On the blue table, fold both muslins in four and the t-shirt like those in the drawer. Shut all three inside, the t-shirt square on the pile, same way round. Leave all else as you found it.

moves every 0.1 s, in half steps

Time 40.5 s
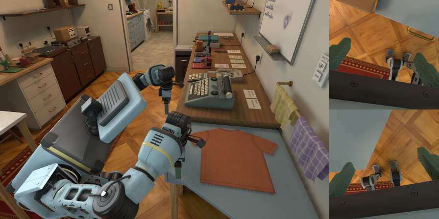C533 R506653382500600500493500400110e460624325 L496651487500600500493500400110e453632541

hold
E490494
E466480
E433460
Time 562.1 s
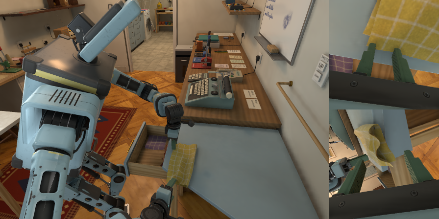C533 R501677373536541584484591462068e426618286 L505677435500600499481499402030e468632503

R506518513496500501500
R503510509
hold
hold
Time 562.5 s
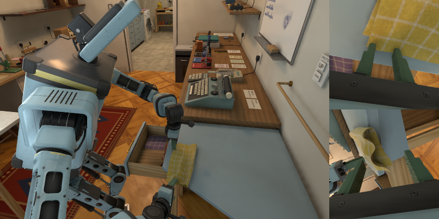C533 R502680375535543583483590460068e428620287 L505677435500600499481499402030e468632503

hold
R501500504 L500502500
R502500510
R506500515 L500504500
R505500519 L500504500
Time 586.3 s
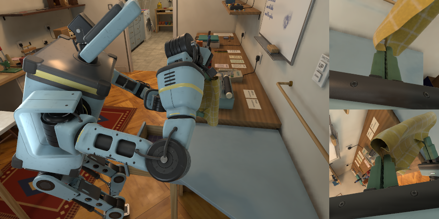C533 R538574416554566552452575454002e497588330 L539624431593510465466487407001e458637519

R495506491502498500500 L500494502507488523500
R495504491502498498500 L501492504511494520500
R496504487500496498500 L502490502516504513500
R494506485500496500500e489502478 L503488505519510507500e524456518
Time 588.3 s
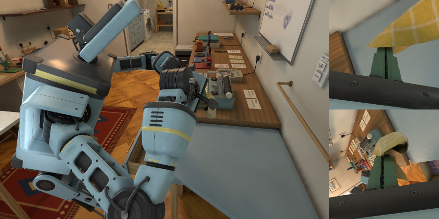C533 R529586396547562563462578451002e479600305 L543607437572559464434544439001e476592527

R494522483502494498500 L500482498524514504500
R492522485502494500500 L499480496524516504500
R492524485500494500500 L498480498522514503500
R494524487500496498500 L500480498522514503500
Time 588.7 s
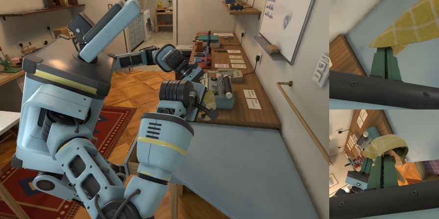C533 R528591392544561565465579450002e473602301 L543603436567567467427551455001e477584524

R494522489502496498500 L498482498524514504500
R494522489502494500500 L498480498522514503500
R493524491500494500500 L499480496522514503500
R495524491500494498500 L499480494524514504500
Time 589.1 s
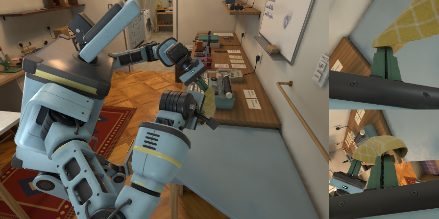C533 R527596390542560568467580449002e468604297 L542598436562574472421556473001e479576520

R495524493502494498500 L500480490524514504500
R493526493502494500500 L498478488522514503500
R493526493500494498500 L496478485522514503500
R495526493500494498500 L496478483522514503500
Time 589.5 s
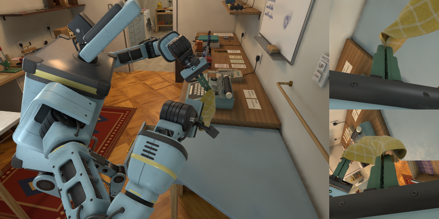C533 R525602388540559570471581449002e463605294 L542594433557580479418557492001e481570513

R495526495502494500500 L497478481522514501500
R497526495502494500500 L499478482522514501500e501462464
R497526495500494498500 L498480484520512503500e502466462
R494522497500496498500 L498482486516510502500
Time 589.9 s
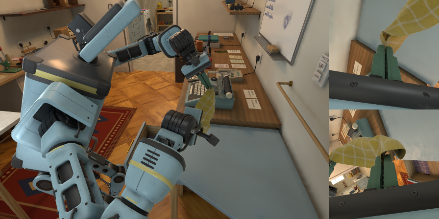C533 R524608387537558573474582448002e459606292 L541589429554583486417555510001e481562504

R496514499 L498488490514508502500
R498508500500498500500 L499492494
L500496498502502500500
hold
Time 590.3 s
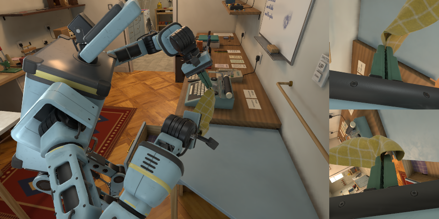C533 R524610387536558573475582448002e458607291 L541587427552585490417553516001e482560501

hold
hold
hold
R500500500500500500528
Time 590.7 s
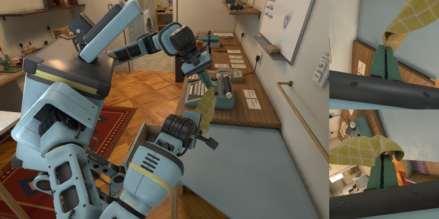C533 R524610387536558573475582448002e458607291 L541587427552585490417553517001e482560501

hold
hold
hold
hold
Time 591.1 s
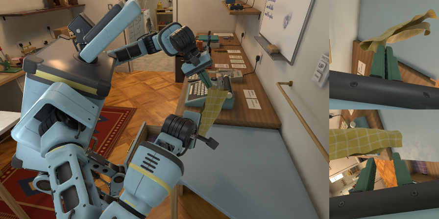C533 R524610387536558573475582448030e458607291 L541587427552585490417553516001e482560501

hold
hold
hold
R494496487
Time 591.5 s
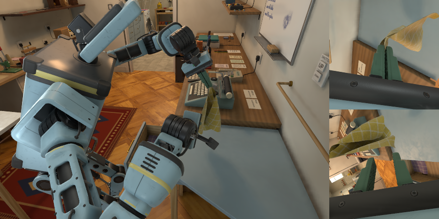C533 R524610387536558573475582448030e458607291 L541587427552585490417553516001e482560501

R486492472
R478490460
R474490456e441438461
R479494466499498494500e446436468
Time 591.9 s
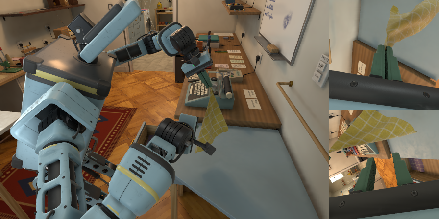C533 R519608379536557573475582448030e448597285 L541587427552585489417553517001e482560501

R486498484496496487506
R490504497495494481500 L500502500
R492508501493492477500
R491512503492492474500
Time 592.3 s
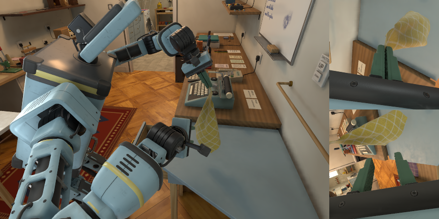C533 R517608377541555573488582444036e441588281 L541587427552585490417553516001e482560501

R493516503492492473500
R495522503492494474500
R497524504492494474500
R497524506494492475500
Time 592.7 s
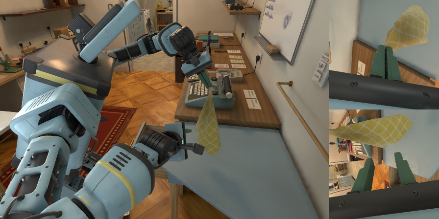C533 R516613378548551571508579439036e438582281 L541587427552585490417553516001e482560501

R495528505494492475500
R497528508492494473500
R497526508492494473500
R497526508494492475500
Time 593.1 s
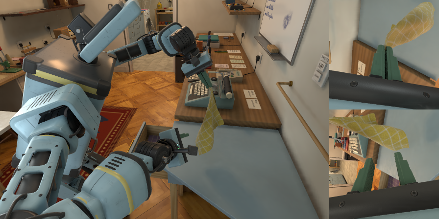C533 R515619379554544571527571435036e438581281 L541587427552585490417553516001e482560501

R499526508492492474500
R499526508492494474500
R499524508492494474500
R499522510490496474500
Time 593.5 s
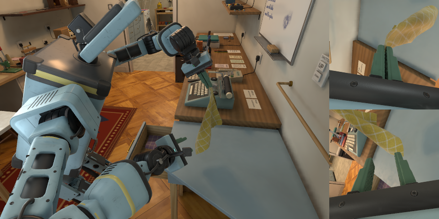C533 R515624381558539572541562433036e439586281 L541587427552585490417553517001e482560501

R500520512488500474500
R502520512486502474500
R502518514485502476506
R504518517485502476500
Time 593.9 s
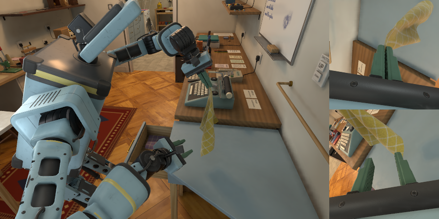C533 R515629384566533568553544427043e440595282 L541587427552585490417553516001e482560501

R503518519486502474500
R501518520488502474500
R500518524487502476500
R502518527485502476500
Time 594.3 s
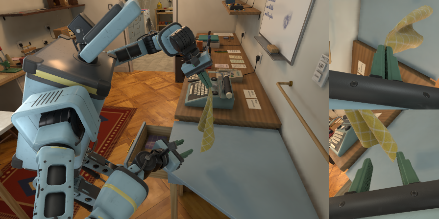C533 R516633388572527564559525423042e440610285 L541587427552585490417553517001e482560501

R504518527485502476500
R502516525487502476500
R503516523489502478503
R501514518490502484500
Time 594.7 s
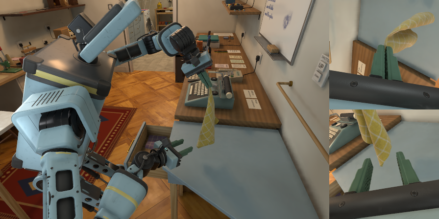C533 R517637394578520560560506420042e440623292 L541587427552585490417553516001e482560501

R500508514494500489500
R501504506497500493500
hold
R500500500
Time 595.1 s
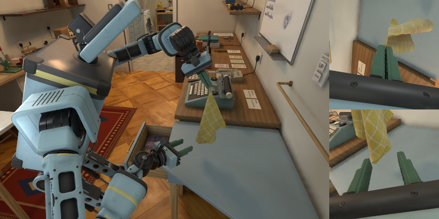C533 R517638396579517559560500420045e440627294 L541587427552585490417553517001e482560501

hold
hold
hold
hold
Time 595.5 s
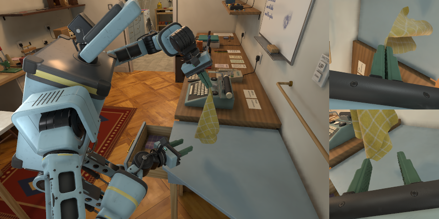C533 R517638396579518559560500420045e440627294 L541587427552585490417553516001e482560501

hold
hold
hold
hold
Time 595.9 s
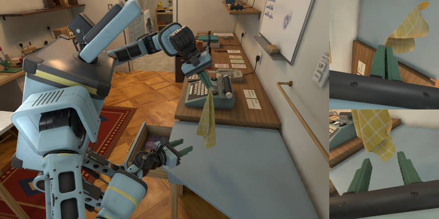C533 R517638396579518559560500420045e440627294 L541587427552585490417553516001e482560501

hold
hold
hold
hold
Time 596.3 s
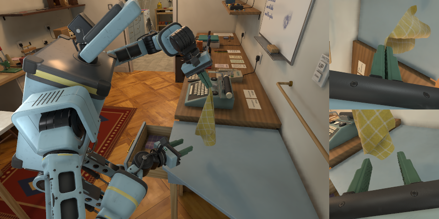C533 R517638396579518559560500420045e440627294 L541587427552585490417553516001e482560501

hold
hold
hold
hold
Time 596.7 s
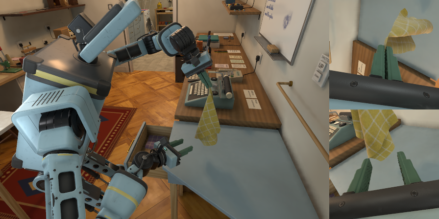C533 R517638396579518559560500420045e440627294 L541587427552585490417553516001e482560501

hold
hold
hold
hold
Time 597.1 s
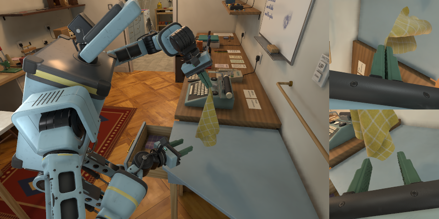C533 R517638396579518559560500420045e440627294 L541587427552585490417553516001e482560501

hold
hold
hold
hold
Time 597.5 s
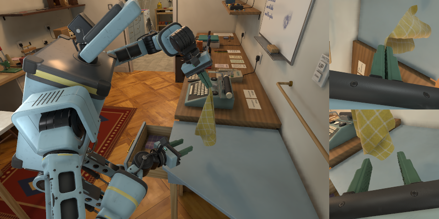C533 R517638396579518559560500420045e440627294 L541587427552585490417553516001e482560501

hold
hold
hold
hold
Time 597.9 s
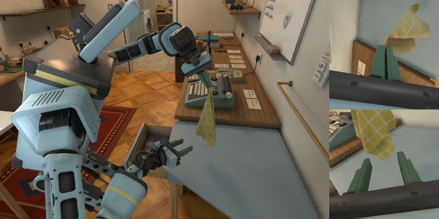C533 R517638396579518559560500420045e440627294 L541587427552585490417553516001e482560501

hold
hold
hold
hold
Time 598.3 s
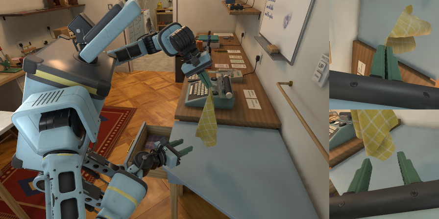C533 R517638396579518559560500420045e440627294 L541587427552585490417553516001e482560501

hold
hold
hold
hold
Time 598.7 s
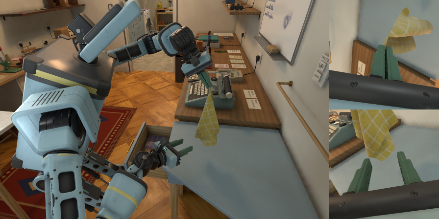C533 R517638396579518559560500420045e440627294 L541587427552585490417553516001e482560501

hold
hold
hold
hold
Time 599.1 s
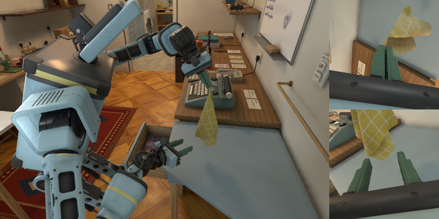C533 R517638396579518559560500420045e440627294 L541587427552585490417553516001e482560501

hold
hold
hold
hold
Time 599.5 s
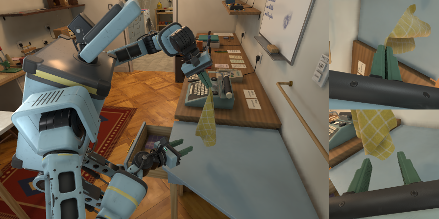C533 R517638396579518559560500420045e440627294 L541587427552585490417553516001e482560501

hold
hold
R507500497502496500500
R513498494506490503500
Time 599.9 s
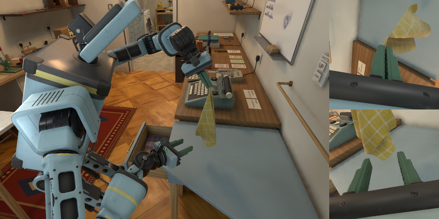C533 R517638396578517560561500421045e440626293 L541587427552585490417553516001e482560501

R522496491507486507500
R526498490507482509500
R527496492509478507500
R529494494511478508500
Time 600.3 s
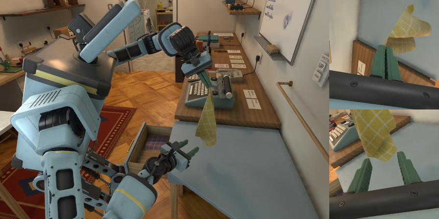C533 R523637394568517571571509430045e443619290 L541587427552585490417553516001e482560501

R529494496511478510500
R529494496509476509500
R531492499509476509500
R531492499509478509493
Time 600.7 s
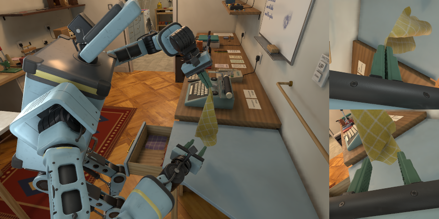C533 R529636393553515583581519445045e451611290 L541587427552585490417553516001e482560501

R530492500509480509500
R532492505507482509500
R533490511505482509500
R534488517505482509500
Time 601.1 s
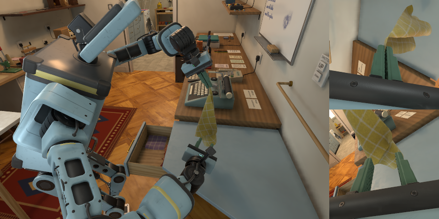C533 R537633394539513591587527458038e461606293 L541587427552585490417553517001e482560501

R531490521505484509500
R529492523505484509500
R523492524505484509500
R516494527505486509500
